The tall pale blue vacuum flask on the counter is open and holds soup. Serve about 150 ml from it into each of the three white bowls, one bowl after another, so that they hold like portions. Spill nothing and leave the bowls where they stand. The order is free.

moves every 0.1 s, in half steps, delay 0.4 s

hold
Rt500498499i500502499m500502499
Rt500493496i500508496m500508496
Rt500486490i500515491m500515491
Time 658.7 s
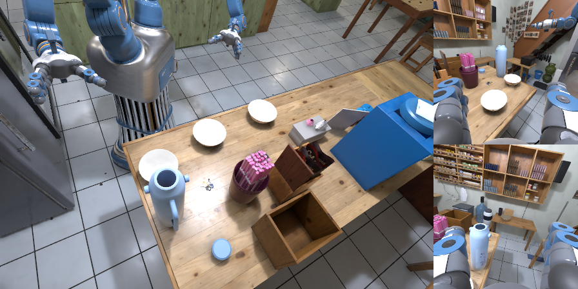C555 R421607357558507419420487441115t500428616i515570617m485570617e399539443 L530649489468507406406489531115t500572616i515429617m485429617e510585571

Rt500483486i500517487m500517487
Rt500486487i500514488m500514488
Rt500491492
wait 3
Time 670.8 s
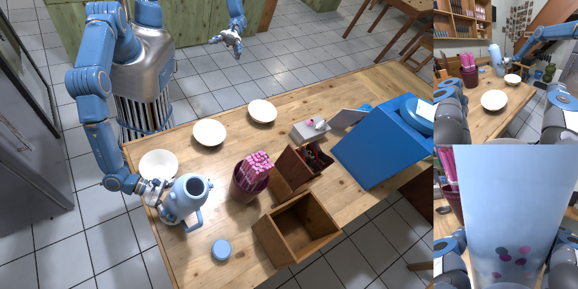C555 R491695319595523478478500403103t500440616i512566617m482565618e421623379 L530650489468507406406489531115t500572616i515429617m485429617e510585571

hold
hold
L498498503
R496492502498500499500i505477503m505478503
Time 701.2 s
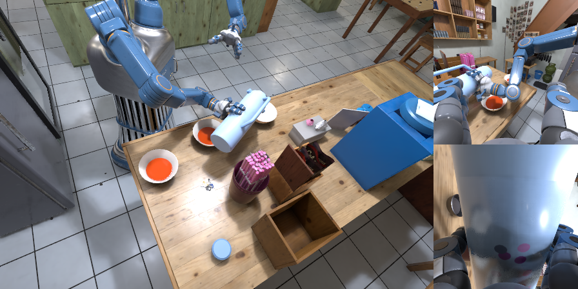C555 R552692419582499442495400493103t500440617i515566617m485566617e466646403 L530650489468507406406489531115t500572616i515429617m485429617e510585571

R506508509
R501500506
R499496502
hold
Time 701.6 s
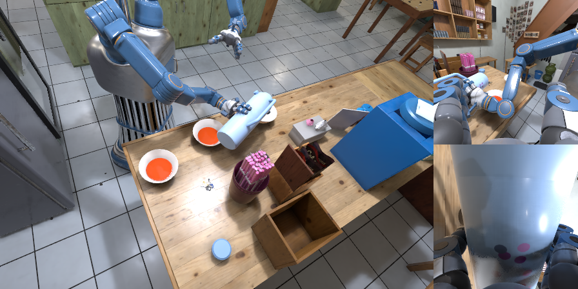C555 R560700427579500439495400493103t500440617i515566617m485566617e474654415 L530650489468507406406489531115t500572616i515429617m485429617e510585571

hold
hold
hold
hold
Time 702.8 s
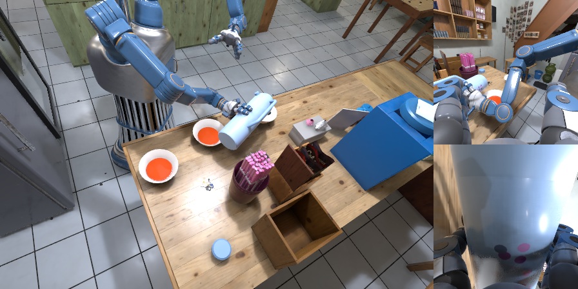C555 R561702427579500438494400493103t500440617i515566617m485566617e474656417 L530650489468507406406489531115t500572616i515429617m485429617e510585571

hold
hold
hold
hold
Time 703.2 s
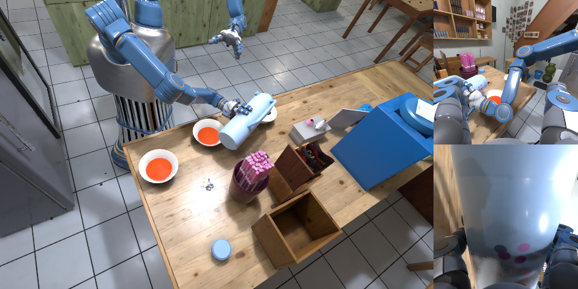C555 R561702427579500438494400493103t500440617i515566617m485566617e474656417 L530650489468507406406489531115t500572616i515429617m485429617e510585571

hold
hold
hold
hold
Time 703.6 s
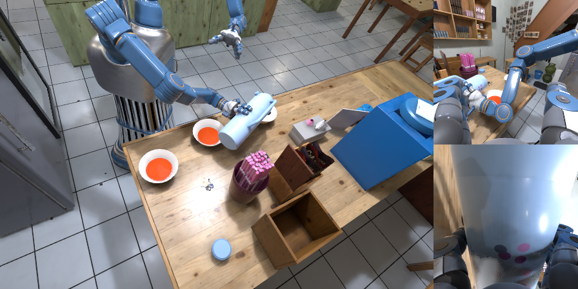C555 R561702428579500438494400493103t500440617i515566617m485566617e474656417 L530650489468507406406489531115t500572616i515429617m485429617e510585571

R497496501497500501500
R497496501496500502500
R499492502493500503500
R498486503493500503500
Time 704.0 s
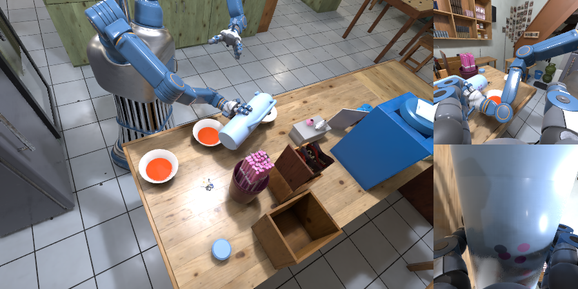C555 R561702428579500438494400493103t500440617i515566617m485566617e474656417 L530650489468507406406489531115t500572616i515429617m485429617e510585571

R498482503493500503500
R499480502492500505500
R499482502492500505500
R499482502493500503500
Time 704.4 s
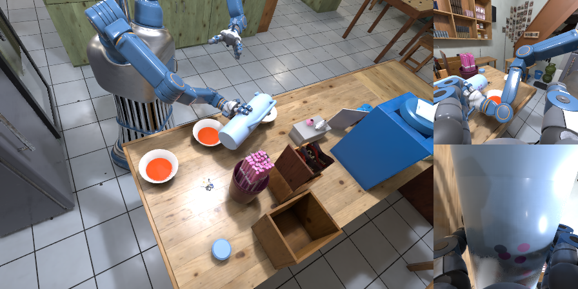C555 R561702428579500438496400495103t500440617i515566617m485566617e475655417 L530650489468507406406489531115t500572616i515429617m485429617e510585571

R501484503493500503500
R501486503
R499488502497500501500
R499488502497500501500
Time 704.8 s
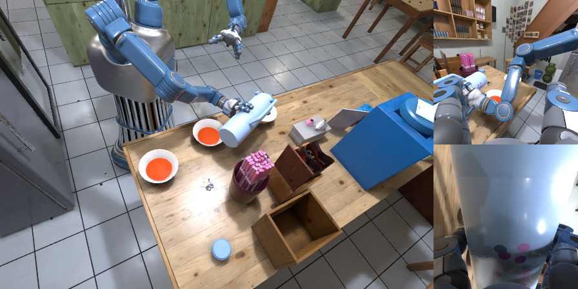C555 R561699428579500438500400500103t500440617i515566617m485566617e475653417 L530650489468507406406489531115t500572616i515429617m485429617e510585571

R499488502497500501500
R499490502497500501500i498482503m500484503
R497490501
Re495502497
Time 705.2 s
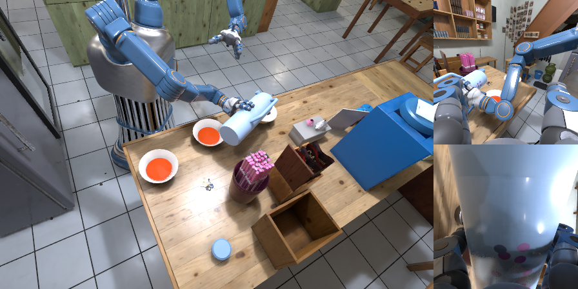C555 R562697428579500438502400503103t500440617i516566617m486566617e476651416 L530650489468507406406489531115t500572616i515429617m485429617e510585571

R497492501
R499492502498500499500
hold
R499492502
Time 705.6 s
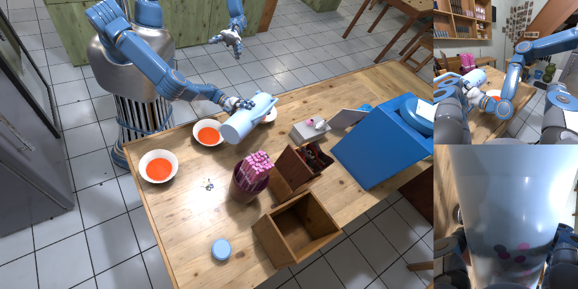C555 R562696428579500439504400505103t500440617i516566617m486566617e476650416 L530650489468507406406489531115t500572616i515429617m485429617e510585571

hold
hold
hold
hold
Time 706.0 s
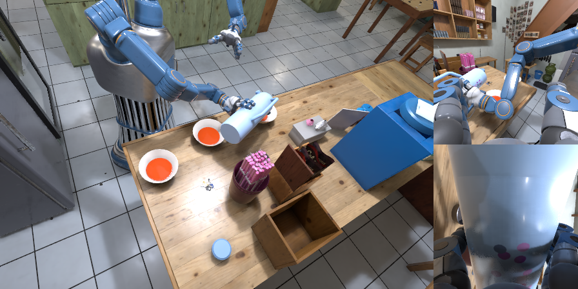C555 R562696428579500438504400506103t500440617i516566617m486566617e476650416 L530650489468507406406489531115t500572616i515429617m485429617e510585571

hold
hold
Ri497482503m499484503
hold
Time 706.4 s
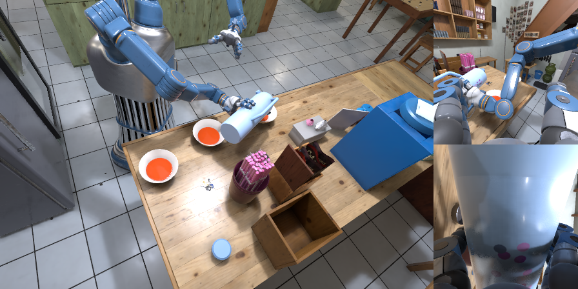C555 R562695428579500438504400506103t500440617i516566617m486566617e476650416 L530650489468507406406489531115t500572616i515429617m485429617e510585571

hold
hold
hold
hold
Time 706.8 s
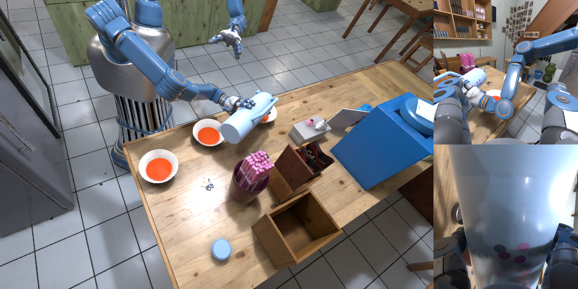C555 R562695428579500438504400506103t500440617i516566617m486566617e476650416 L530650489468507406406489531115t500572616i515429617m485429617e510585571

hold
hold
hold
hold
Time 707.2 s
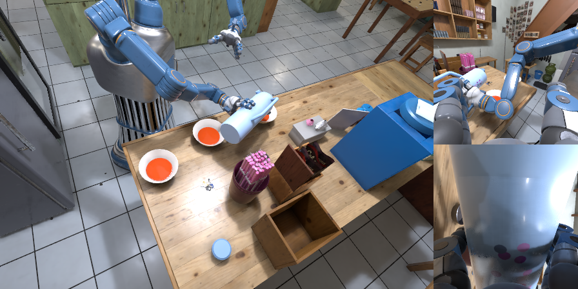C555 R562695428579500438504400506103t500440617i515566617m485566617e476650416 L530650489468507406406489531115t500572616i515429617m485429617e510585571

hold
hold
hold
hold
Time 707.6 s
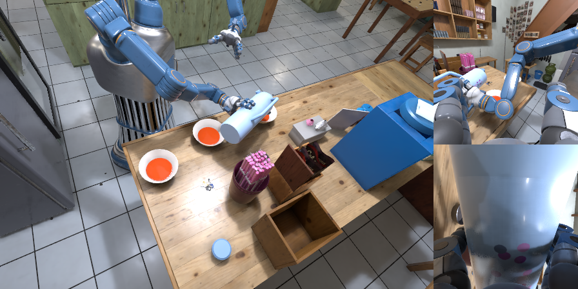C555 R562695428579500438504400506103t500440617i515566617m485566617e476650416 L530650489468507406406489531115t500572616i515429617m485429617e510585571

hold
hold
R497492501500500500500
R499490502
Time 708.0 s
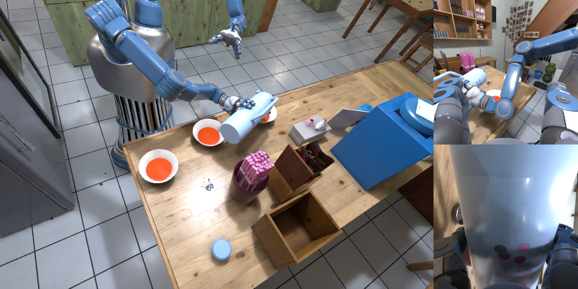C555 R562695428579500438504400506103t500440617i515566617m485566617e476650416 L530650489468507406406489531115t500572616i515429617m485429617e510585571

R499490502497500501500
hold
hold
hold
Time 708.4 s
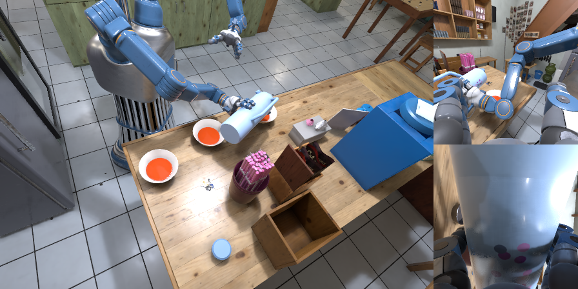C555 R562695428579500439504400506103t500440617i515566617m485566617e476650416 L530650489468507406406489531115t500572616i515429617m485429617e510585571

hold
hold
hold
hold
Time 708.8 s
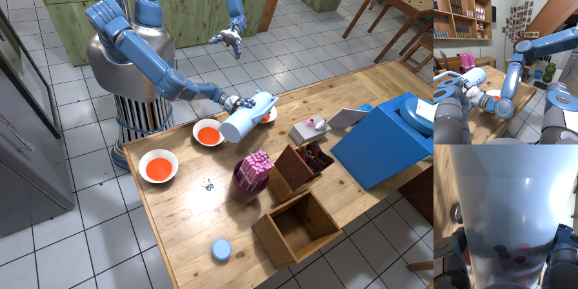C555 R562695429579500439505400507103t500440617i515566617m485566617e476649416 L530650489468507406406489531115t500572616i515429617m485429617e510585571

hold
hold
hold
R498502499503500495500t500530499i497482503
